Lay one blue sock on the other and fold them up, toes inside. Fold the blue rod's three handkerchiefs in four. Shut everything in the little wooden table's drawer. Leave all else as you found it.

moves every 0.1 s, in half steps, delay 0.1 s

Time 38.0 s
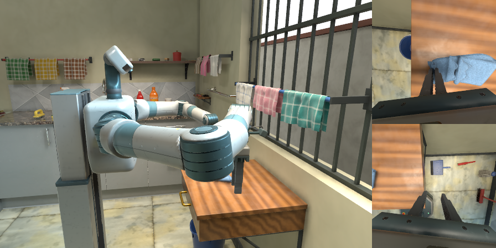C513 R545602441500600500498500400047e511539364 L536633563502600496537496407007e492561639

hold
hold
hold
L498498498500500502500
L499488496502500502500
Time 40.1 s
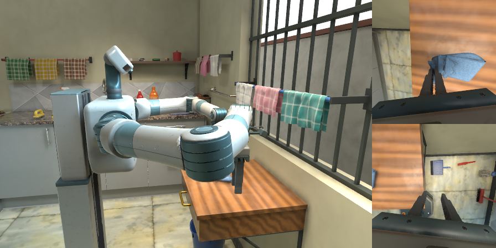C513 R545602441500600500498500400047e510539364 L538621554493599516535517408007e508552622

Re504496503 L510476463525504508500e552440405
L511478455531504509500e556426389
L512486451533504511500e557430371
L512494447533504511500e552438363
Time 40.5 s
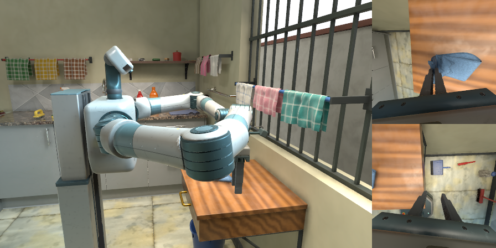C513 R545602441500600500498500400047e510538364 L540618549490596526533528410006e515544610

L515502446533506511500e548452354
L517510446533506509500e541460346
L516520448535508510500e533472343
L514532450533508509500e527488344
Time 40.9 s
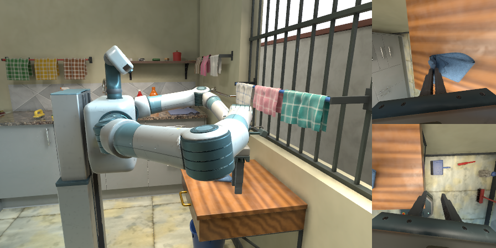C513 R545602441500600500498500400047e510538364 L542618540485588545528548417006e522536589

L511542455529508509500e519500355
L510548465523506506500e513516383
L506546477518504503500
L502538486
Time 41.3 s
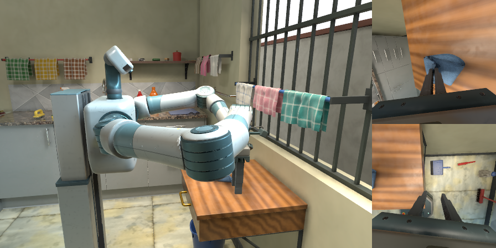C513 R545602441500600500498500400047e511538364 L544625533483579559522561424006e526534566

L501524494506502501500
hold
hold
hold
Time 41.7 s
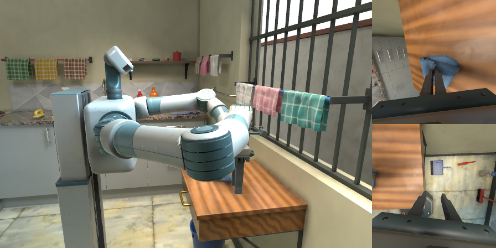C513 R545602441500600500498500400047e511538364 L545629532483576562521565427006e526538560

hold
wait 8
L498498500490500496508
L499500496481498495509
L499500494471498491500
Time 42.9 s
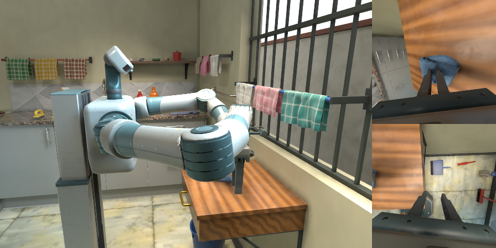C513 R545602441500600500498500400047e511538364 L545629532483578561521563425015e526538560

L501500494469498491500
L501502494469500491500
L501502492473500492500
L502504490475500492500
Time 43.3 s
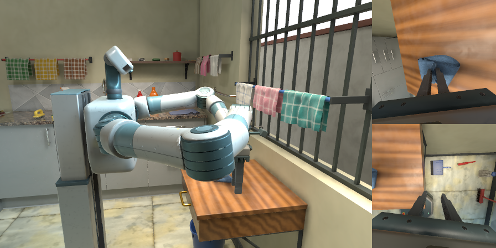C513 R545602441500600500498500400047e511538364 L545629531486587548524550417015e526536569

L502502488475500494500
L502502486477500494500
L503502484477500494500
L503502480477500492500
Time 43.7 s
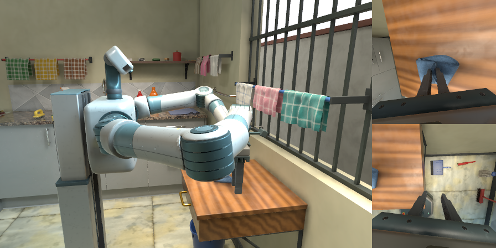C513 R545602441500600500498500400047e510538364 L546630529490592537525538411015e525535577

L503502478477500492500
L504500474475500492500
L504498472475500494500e493502533
L505490468475500494500e494500527
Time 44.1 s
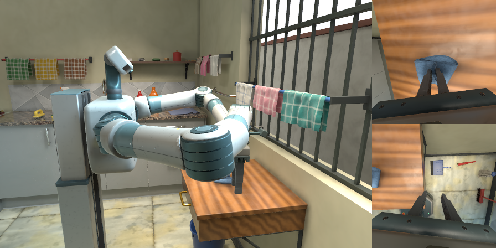C513 R545602441500600500498500400047e510538364 L547630525493597525527526407015e524536583

L507482467477500494500
L504474472481500495500
L503466484486500496504
L497450495486500496500
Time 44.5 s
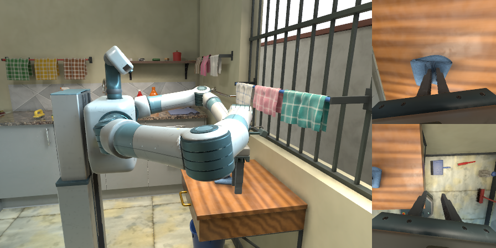C513 R545602441500600500498500400047e510538364 L548628520496599514527514405015e523535587

L496434501486500496504
L490422515486500496500
L485418532488500496503
L476422559488502496500
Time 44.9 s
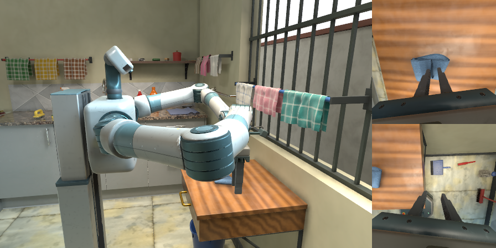C513 R545602441500600500498500400047e510538364 L547619521498600507527507404027e520531592

L470428584490502498504e447464603
L465438606490502498500e435470617
L463446616492502499500
L461458615494502499500
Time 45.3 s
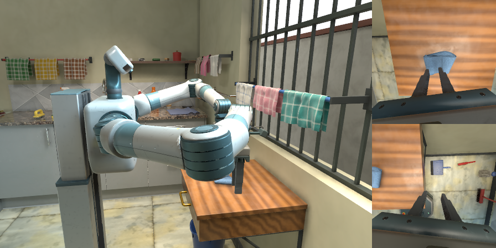C513 R545602441500600500498500400047e510538364 L543608533500600502527502404030e513525607

L462466611496502499505
L460472609
L460476609500502500500
L458478611e422498585
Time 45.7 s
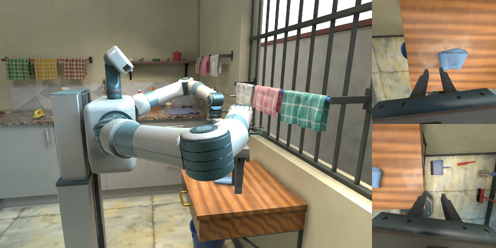C513 R545602441500600500498500400047e510538364 L539603548501600499526499403035e501524624

L458482611502502500504
L461486605
L463490595
L470494576
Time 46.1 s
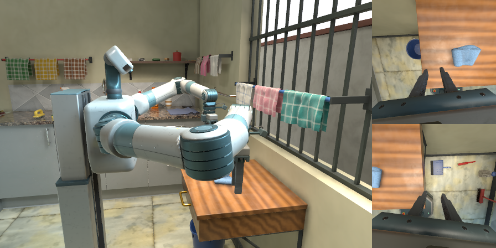C513 R545602441500600500498500400047e510538364 L533600564501600499525499403039e489524638

L477496553
L487498532
hold
hold
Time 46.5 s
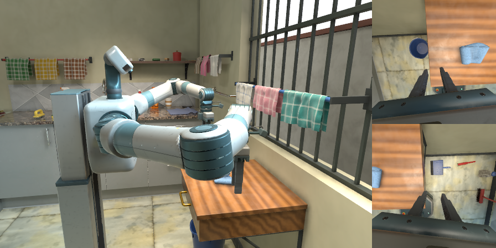C513 R545602441500600500498500400047e510538364 L529600575501600500525499403039e481525645

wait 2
L502496500500502498500
L506494503499504492500
L514490504501510484500
L521488507500514474500
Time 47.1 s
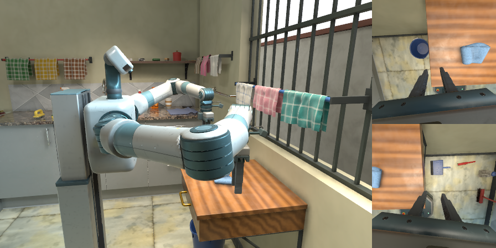C513 R545602441500600500498500400047e510538364 L530599575501600500524500403039e480526645

L527482510502518464500
L532478513503520458500
L534476514503522454500e455506529
L536474514502522452500e451510531
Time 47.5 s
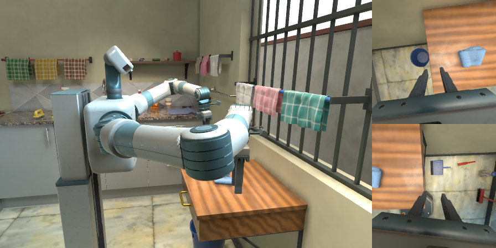C513 R545602441500600500498500400047e510538364 L533597577517599500516497401039e476526648

L537472512502524452500
L535470512502524452500
L533470511504524452500
L531468509504524450500
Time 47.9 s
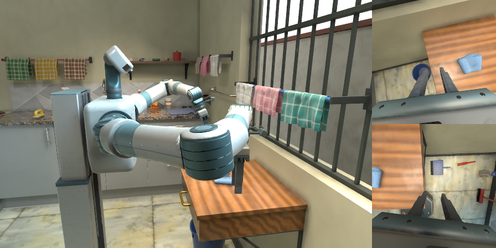C513 R545602441500600500498500400047e510538364 L539594579541591497503496400039e468528653

L529468509502524450500
L529466507502524450500
L527464506498524451500
L526462504493522452500
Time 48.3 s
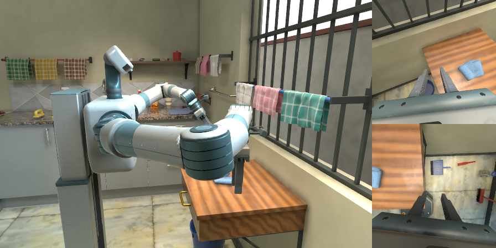C513 R545602441500600500498500400047e510538364 L544589580562578492489498401039e459534659

L523460506487522453500
L523460506485524453500
L523458506483524453500
L522456503483524453500
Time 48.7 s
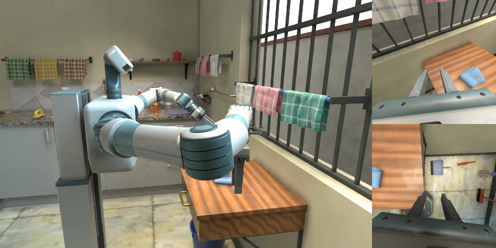C513 R545602441500600500498500400047e510538364 L549584581578560480477498403039e447541664

L522454503483524453500
L520452503483524453500
L518450503483524453500
L515450504483522455500
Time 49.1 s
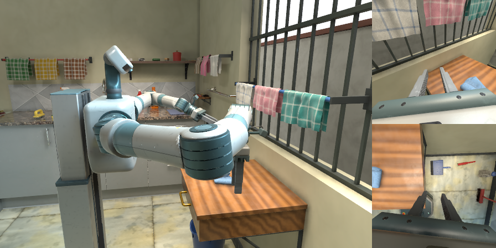C513 R545602441500600500498500400047e510538364 L553577581586537465464496407039e436548666

L512454502485522457500
L510458502488520464500
L506468499491516470500
L502476500493512479500
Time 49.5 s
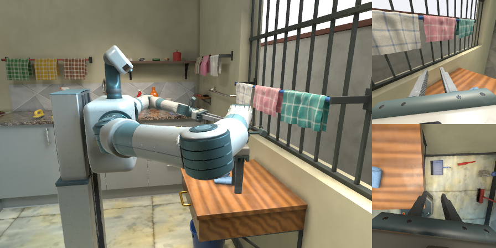C513 R545602441500600500498500400047e510538364 L555570582588516454454498411039e430554667

L500486500
hold
hold
L498496498500500498500
